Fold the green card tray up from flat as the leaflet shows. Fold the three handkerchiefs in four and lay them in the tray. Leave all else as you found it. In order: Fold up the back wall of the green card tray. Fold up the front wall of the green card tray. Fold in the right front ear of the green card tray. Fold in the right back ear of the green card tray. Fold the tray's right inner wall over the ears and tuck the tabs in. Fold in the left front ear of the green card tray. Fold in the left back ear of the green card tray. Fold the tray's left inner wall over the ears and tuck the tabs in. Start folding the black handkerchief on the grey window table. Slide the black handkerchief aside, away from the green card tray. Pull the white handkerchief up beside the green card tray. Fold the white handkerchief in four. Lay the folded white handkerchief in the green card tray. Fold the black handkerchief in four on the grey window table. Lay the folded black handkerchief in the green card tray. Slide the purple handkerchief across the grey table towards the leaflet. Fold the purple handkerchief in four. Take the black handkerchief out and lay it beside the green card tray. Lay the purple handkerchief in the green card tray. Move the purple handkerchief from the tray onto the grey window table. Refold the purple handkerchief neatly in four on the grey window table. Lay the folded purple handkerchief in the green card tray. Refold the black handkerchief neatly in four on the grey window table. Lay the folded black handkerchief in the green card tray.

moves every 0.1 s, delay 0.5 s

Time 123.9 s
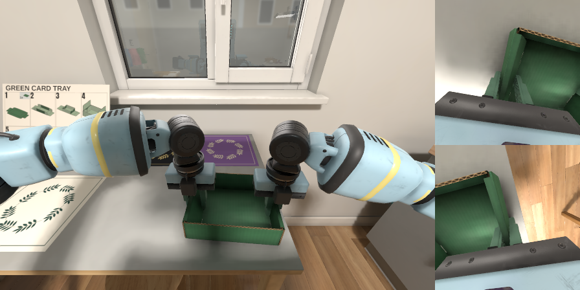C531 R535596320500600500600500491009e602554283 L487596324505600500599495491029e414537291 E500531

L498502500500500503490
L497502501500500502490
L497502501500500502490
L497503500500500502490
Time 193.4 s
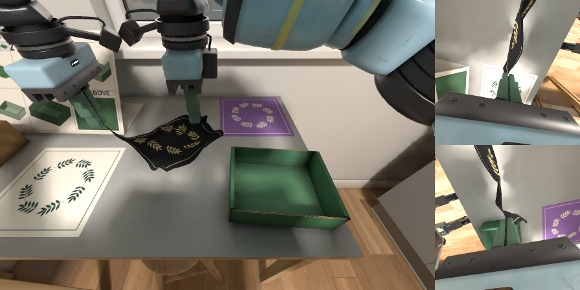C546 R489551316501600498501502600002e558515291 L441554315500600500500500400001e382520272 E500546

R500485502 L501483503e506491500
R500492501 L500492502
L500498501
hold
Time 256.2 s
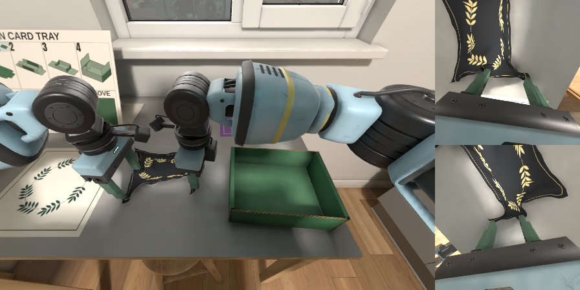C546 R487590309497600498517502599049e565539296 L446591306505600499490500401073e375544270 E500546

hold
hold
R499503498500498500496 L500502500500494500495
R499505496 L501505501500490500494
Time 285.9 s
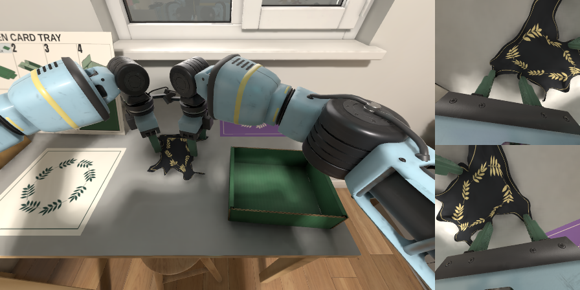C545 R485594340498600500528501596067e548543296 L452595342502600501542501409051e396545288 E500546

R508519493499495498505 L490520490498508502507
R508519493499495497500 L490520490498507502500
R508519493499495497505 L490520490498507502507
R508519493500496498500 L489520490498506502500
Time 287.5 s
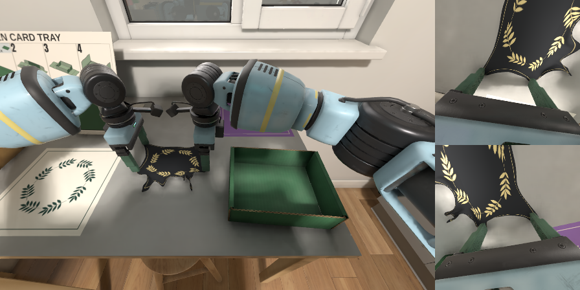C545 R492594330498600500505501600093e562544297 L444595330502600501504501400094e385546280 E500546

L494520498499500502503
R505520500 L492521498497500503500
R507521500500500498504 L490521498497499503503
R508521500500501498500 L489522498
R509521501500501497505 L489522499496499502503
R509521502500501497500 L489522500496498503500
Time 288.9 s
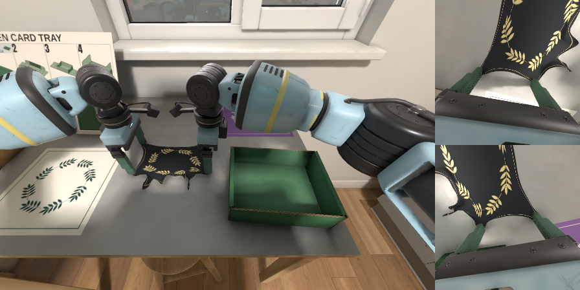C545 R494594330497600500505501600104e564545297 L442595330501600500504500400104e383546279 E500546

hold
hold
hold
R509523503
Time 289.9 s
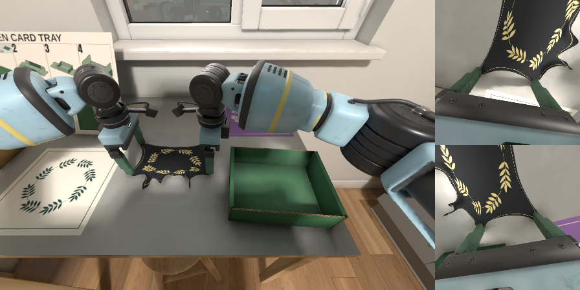C545 R495594330497600500506501600106e565545297 L441595330501600500505500400106e383546279 E500546

R513524504 L486524500496499503500
R513524504 L485525500496499503500
hold
R512524503 L486524500
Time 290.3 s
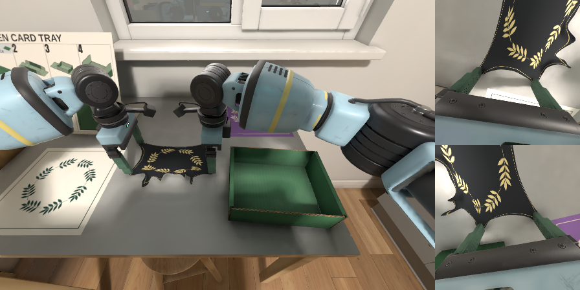C545 R497594330498600499505501600105e566545297 L439595331501600500505500400107e382546279 E500546

hold
hold
hold
hold
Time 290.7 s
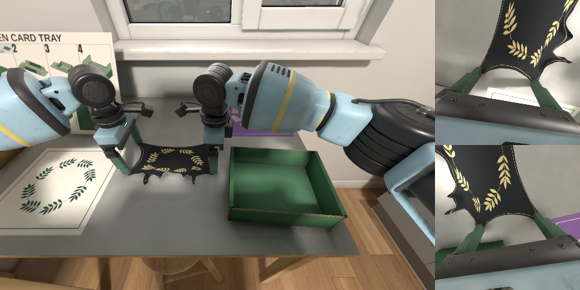C545 R498594330498600499504501600107e567545297 L438595331502600500504500400107e381546278 E500546

R510522504 L489522500
R510519504498500495500 L489519500
R508517504498500495497 L492517500496499504497
R505516504498501496500 L495516500
R501515503 L499516499
R499515503 L501515499
R498514502 L503515499
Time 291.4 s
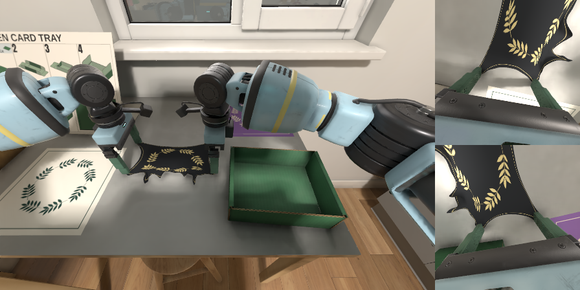C545 R498594330498600499504501600107e567545297 L438595331502600500504500400107e381546277 E500546

R498514501 L503514499
R498514501498500498497 L502514499
hold
L500514499497501500497
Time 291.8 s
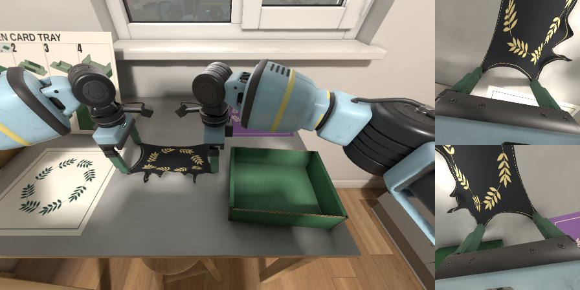C545 R498594330500600499504501600103e566545297 L438595330500600500504500400103e382546278 E500546

hold
L500514499497501500490
hold
R500514500498499499503 L499514499497500501509
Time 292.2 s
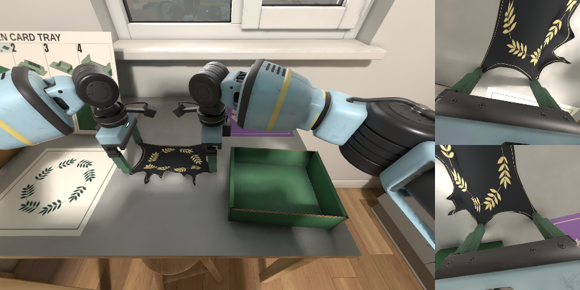C545 R497594331502600499505501600101e564544296 L439595330499600500505500400104e383546278 E500546

hold
hold
hold
R500514500498500499500
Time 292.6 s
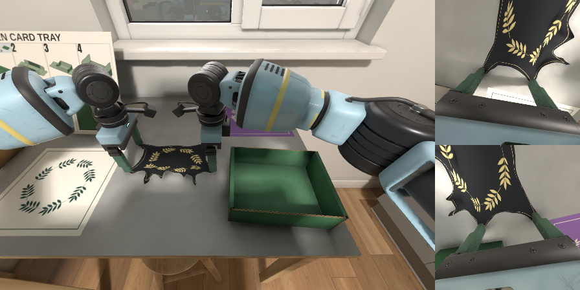C545 R497594331502600499505501600101e564544297 L439595330499600500504500400094e383546278 E500546

R500510500 L498511500
R500504500 L498504500
R499498498499502499490 L500499497497498500491
R496493493499507500490 L503494493497493500493
R494490487499512500490 L505491488498489500490
R493492483499515500492 L507493485499486500500
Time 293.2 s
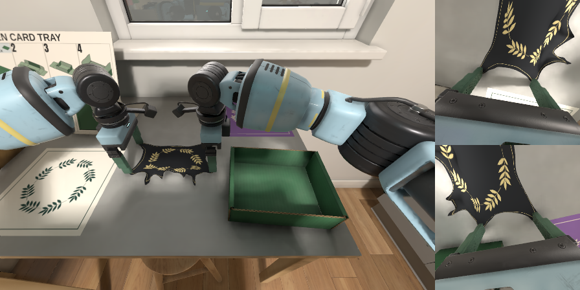C545 R497594331502600499504501600103e564544297 L439595330499600500505500400102e383546278 E500546

R492496483500516500484 L507497484500484500485
R492498483500517501500 L508498483499484500500
R492499482500517501480e501498500 L508498483499484500490
R492499482499517500500 L508499484500484500500
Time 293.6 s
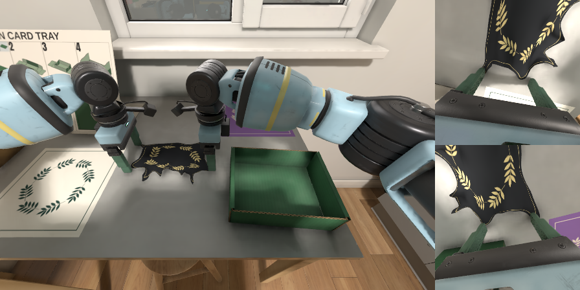C546 R497592328502600498509501600094e565543295 L440593327499600498509498400094e383545277 E500546

R492498483499517500487 L508499483500484500489
R492498483500517500500 L508499483499484500500
R493498484500515500495 L507499485499486500494e499497499
R494499488500511500500 L505500489500489500500e499496499
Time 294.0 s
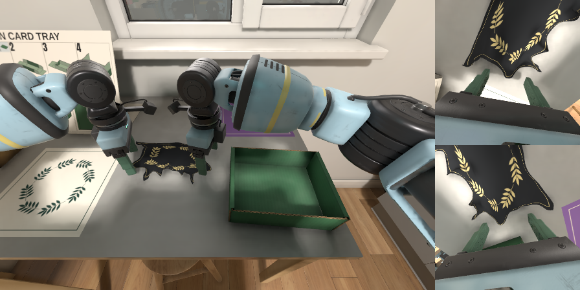C546 R493589321502600498533501595082e564543296 L443591321499600497531498405074e382545276 E500546

R496500492500507500500 L503500493500493500500
hold
hold
hold
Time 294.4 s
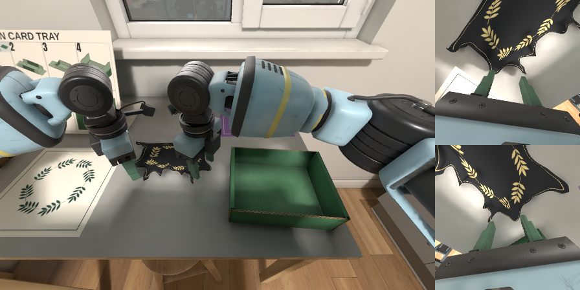C546 R490589314501600497556502583054e563543296 L446590313500600497553498415053e381545275 E500546

hold
R500500502500503501500 L501500504500498500500
R500500504500505501497 L501500508501495500503
R500502506501507501500 L501501511502493500500
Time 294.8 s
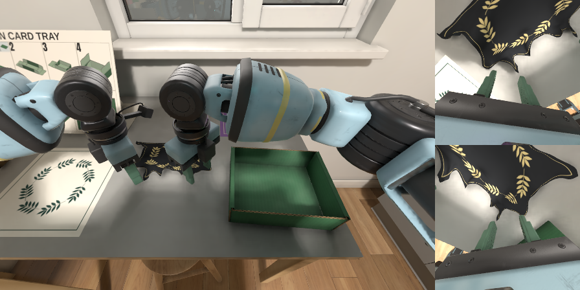C546 R488588310501600497565501576049e563543296 L448590310500600497562497422047e380544275 E500546

R499505506502509501500 L501504511502492500500
R499508505501506501500 L500507509501494500500
R500509504 L500509508
R500509502 L500509505
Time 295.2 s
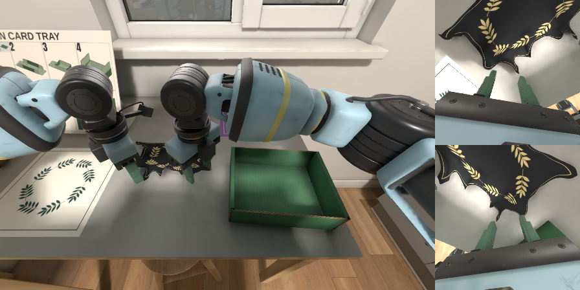C546 R488588310500600497567502574049e563543296 L448590311500600497564497423047e380544275 E500546

R500508500 L500508501
L500505500
R500501500 L500502500
hold
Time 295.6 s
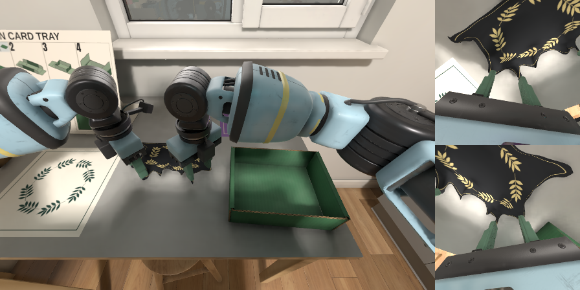C546 R488590312499600499574502568046e563544296 L448591315501600499571499429050e382544276 E500546

hold
hold
R500503500 L500503500
R500506500 L500506500
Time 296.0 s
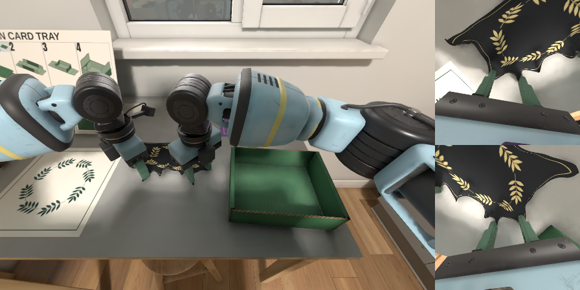C546 R488593313498600499574502568046e563546296 L448594316501600499571499430050e382546277 E500546

R500507500 L500509500
R500510500 L500512500
R500513500499500500497 L500514500
R500515500499500500490 L500516500
R500516500
R500517500498500500509 L500517500
hold
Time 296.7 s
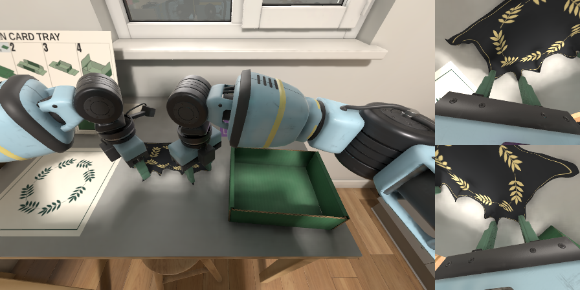C546 R488593313498600499574502568046e563546296 L448594317500600500571500430050e382546277 E500546

hold
hold
hold
hold
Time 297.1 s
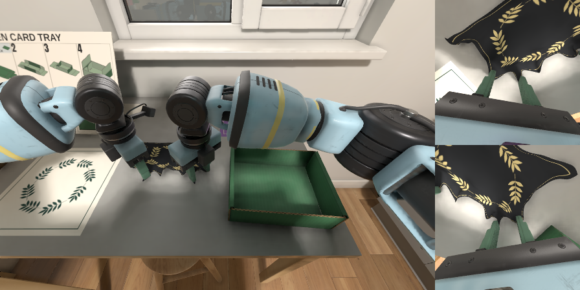C545 R488594314499600500574501568037e563547297 L448595317500600501571500430050e382547278 E500546

hold
R502517503499500499500
R502518503500500499500
hold
L500518500
R502517502
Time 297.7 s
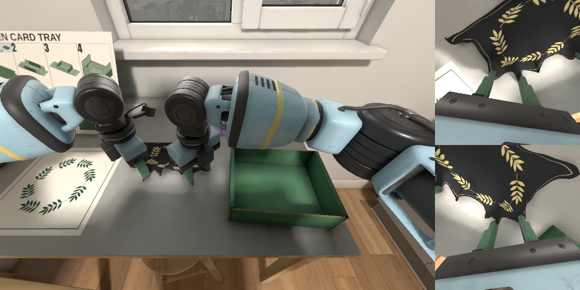C545 R487594313499600500573501568046e562547297 L448594317500600501571500430050e382547278 E500546

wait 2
R503518503499499499500 L499518500498501500500
R504518503499496499500 L498517499498504500500
R506518503500491499504 L497517498498508500504
R506518502500487499500 L496518497498512500500
R506518500499484498504 L496518496499514500505
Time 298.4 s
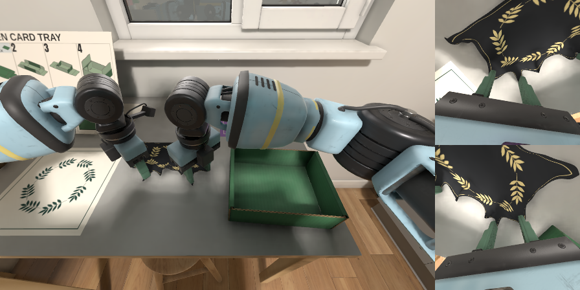C545 R487594313499600500573501568046e562547297 L448594317500600501571500430050e382547278 E500546

R506518500499484498500 L495518496498515500500
R506518499499485498505 L495518495498514500504
R506518499499486499500 L495518495498513501500
R506518499499487499505 L494518495498513501505
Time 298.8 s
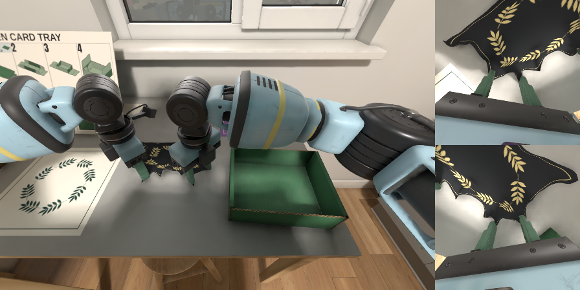C545 R488594314498600501567501574050e563547297 L448594317500600501565500424053e382547277 E500546

R506518499499487499500 L494518494498512501500
R506518499499488498507 L494518494498511501506
R506518499499489498500 L494518494498511501500
R506518498499490499506 L494518495498510501506
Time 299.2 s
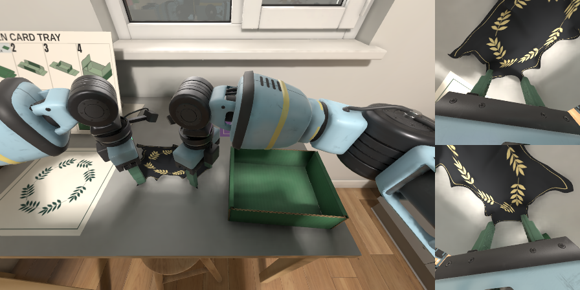C545 R489594313499600500549501587058e564547297 L447594315501600501549500413061e380547276 E500546

R506518498499490499500 L494518494498509501500
R506519499499491498508 L493518495498509501507
R506519499499491498500 L493518494498509501500
R507518498499492498508 L493518495498508501507
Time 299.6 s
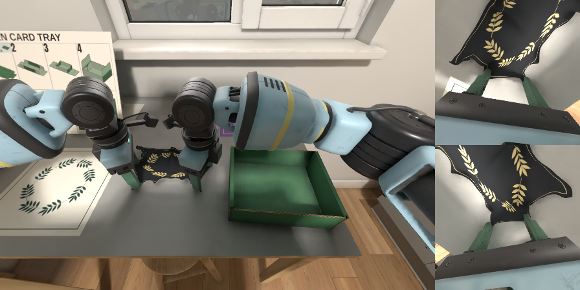C545 R490594312499600500534501594068e566547296 L446594314501600501534500406070e379547275 E500546

R507518498499493499500 L493518494498507501500
R507518498499493499508 L493518494498507501508
R507518498499493498500 L493518494498507501500
R506518499499495498505 L493518495498505501505
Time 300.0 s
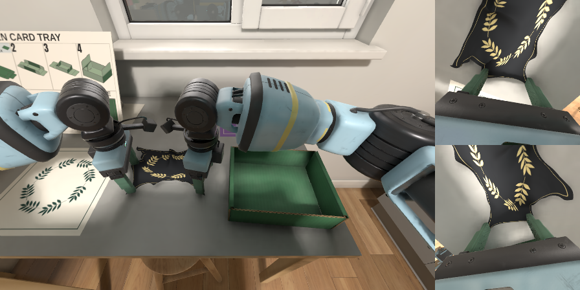C545 R491594311498600500522501597079e567547296 L445594312501600501523501403080e377547274 E500546

R506519499499496498500 L494518496500504501500
R505518499499497498500 L495517498499503501500
hold
hold
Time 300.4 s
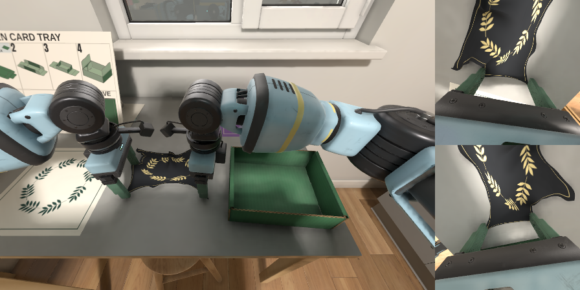C545 R493594310498600500511501599091e569547296 L443594310501600500512500401092e376547272 E500546

hold
L499516500
L501515501
L504511501
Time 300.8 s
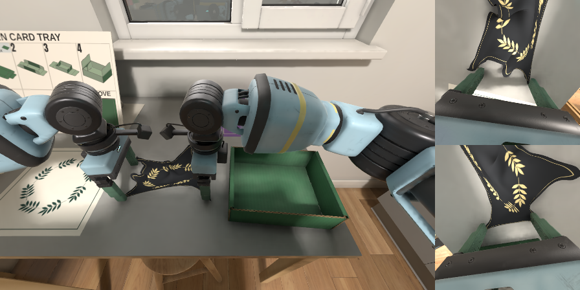C545 R494594309499600499506501600095e569547296 L443594309501600500507500400096e375547271 E500546

R504518500 L506506502
L506500502
L504494502500502500493
L502489500500502500494
L501489497500503500470
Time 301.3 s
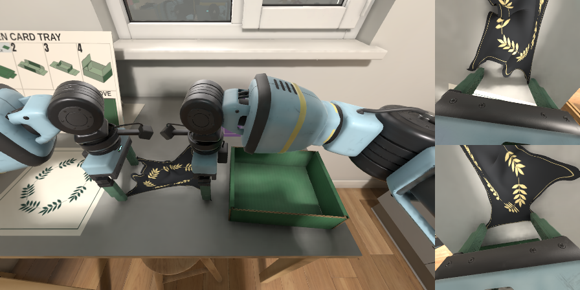C545 R494594309499600499506501600095e570547296 L443595309500600500507500400096e376547272 E500546

L501493493499506500500
L500497490499508500470
L500500490500507500500
L500501493500506500500
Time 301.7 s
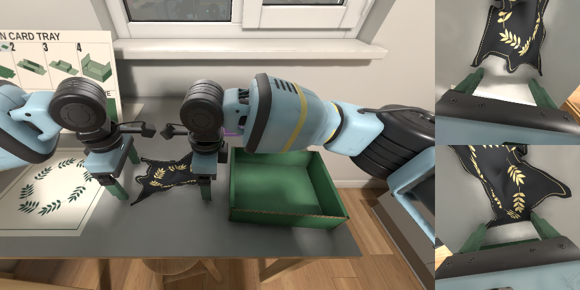C546 R494593309499600499506501600095e570547296 L444593309500600500507500400097e377547273 E500546

L501501497
hold
hold
hold
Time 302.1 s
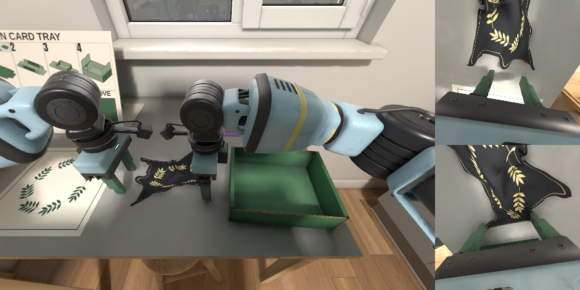C545 R494593309499600499506501600095e570547296 L445589305500600499497499400054e377545272 E500546

hold
hold
L500502503
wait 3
L502501500500497500500
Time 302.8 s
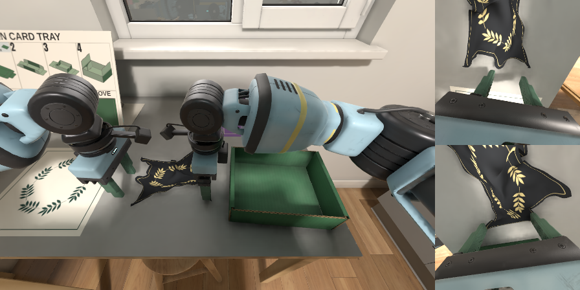C545 R494594309499600499506501600095e570547296 L445589304500600499494499400054e376546271 E500546

L504502498500494500504
L507503497499490500500
L508504495499487500500
L508506495500487500500
L507507496500488500500e500500501
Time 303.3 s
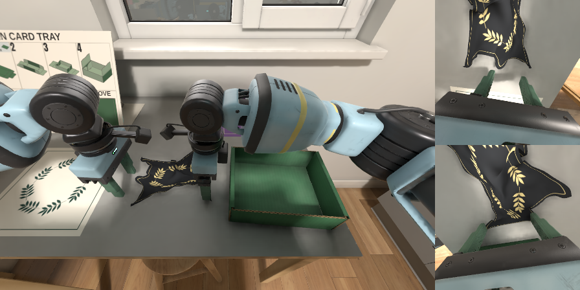C545 R494594309499600499506501600095e570547296 L445590304500600499494499400054e376546271 E500546

L504509498
L502509500500498500500
L500507501
hold
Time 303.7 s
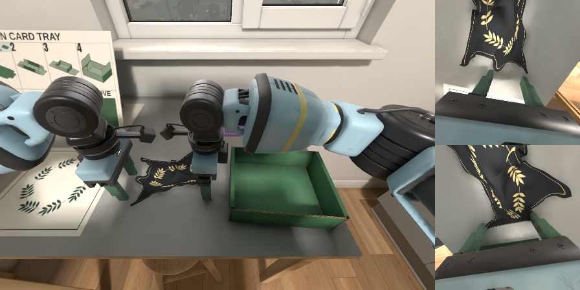C545 R494594309499600499506501600095e570547296 L447590302500600499508499400058e377546272 E500546

hold
hold
L501502502
L500505502
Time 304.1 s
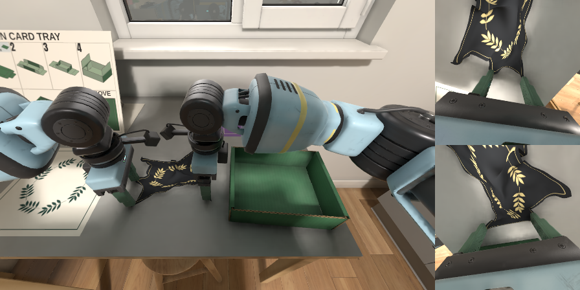C545 R494593309499600499506501600095e570547296 L449594301500600499519499402058e377547273 E500546

L500508501
L500511501
L500513501
L500514501
L500515501
hold
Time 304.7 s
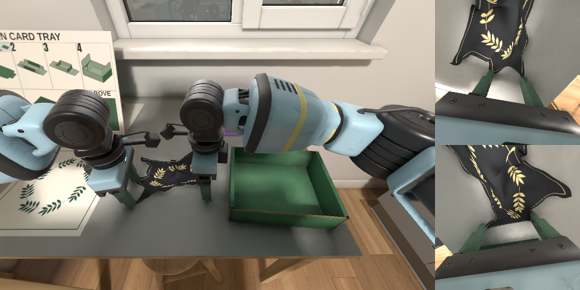C545 R494594309499600499506501600095e570547296 L449594301500600500519500402057e377547273 E500546

L500516501
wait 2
L499515501498502501506
L497515502498505501500
L494516504498508501509
L491516505498510501500
L491516505499510501506
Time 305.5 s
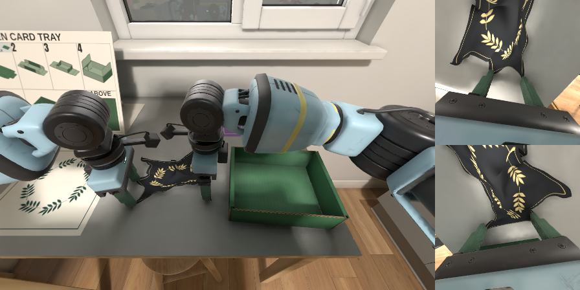C545 R494594309499600499506501600095e570547296 L449594301501600501519500402057e377548273 E500546

L491516505498508501500
L492516504498505501500
L494516503499502502500
hold
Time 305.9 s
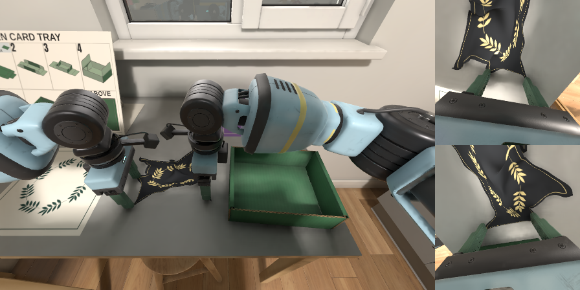C545 R494594309499600499505501600095e570547296 L448594302501600500510500401070e376548272 E500546

hold
R504519500499500499503 L495516502499500502503
L493517503
R505520499499500498503 L491517503498501502508
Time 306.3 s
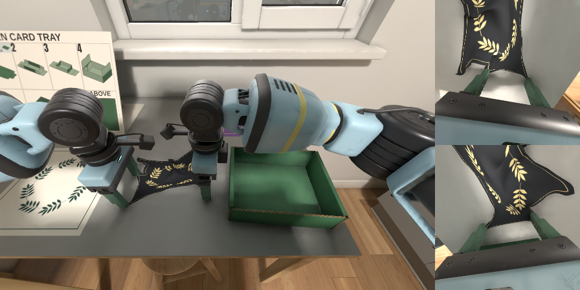C545 R494594309499600499505501600095e570547296 L446594303502600500500500400076e375548271 E500546

R505520499499499498500 L489518504
R505520498499499498504 L489518504499501502507
L488518504498502503500
R505520499499500498504 L488519503498502503507
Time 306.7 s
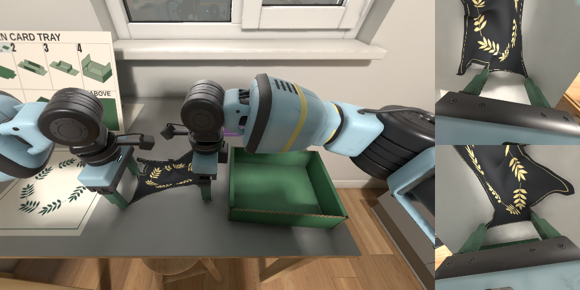C545 R494594309498600499505501600095e570547296 L446594303502600501500501400077e375548271 E500546

R505520499 L487519504
R506521499499499498503 L487519504499501503505
L488519503
R505521499 L490519502
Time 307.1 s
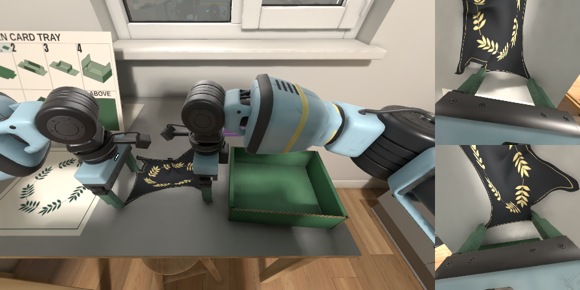C545 R494594309498600499504501600098e570547296 L444594304502600500498500400090e374548270 E500546

L490519502499500503500
L491519502
hold
hold
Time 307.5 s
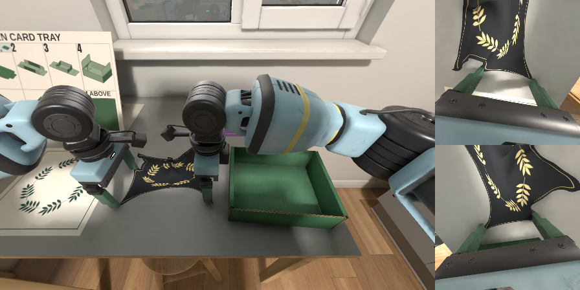C545 R494594309498600499503501600101e570547296 L442594306502600500495500400098e373548269 E500546

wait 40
R506521499498500497500 L491519501499500503503
R506521498497499496500 L490519501
R507521498497499496504 L489520501499501503503
R508522498497499497500 L488520500499502504500
R508522499496499497500 L487520500499502504503
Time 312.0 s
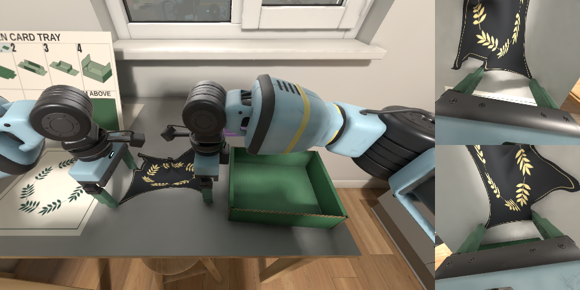C545 R494594309498600499503501600100e570548296 L441594306503600500495500400098e372548268 E500546

R509522499496499497500 L487520500499502504500
L488520500499502504503
R508521500496500497500 L489521500
R508521500496500496503
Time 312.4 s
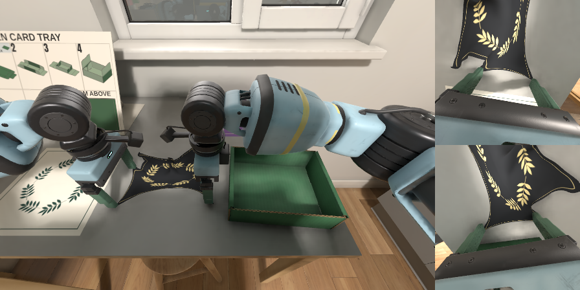C545 R495594308499600499502501600103e570547296 L440594306503600500494500400101e372548268 E500546

R508521500496500496503 L490521500
hold
hold
hold
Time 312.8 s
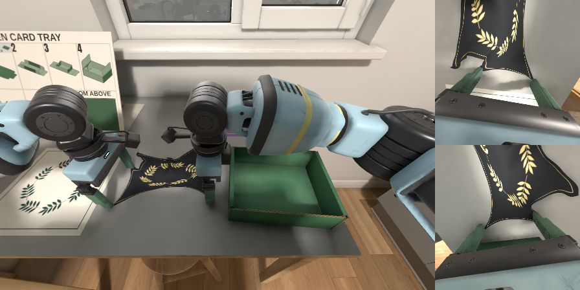C545 R495594308499600499499501600104e571547296 L439594306503600500491500400103e371548267 E500546

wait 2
R507520501496502497497 L492519500
R506517502 L493516500
R504515502 L496514501499499503497
R501514501497502497500 L500513501499497503500
R499514501497503497497 L503513501499497503497
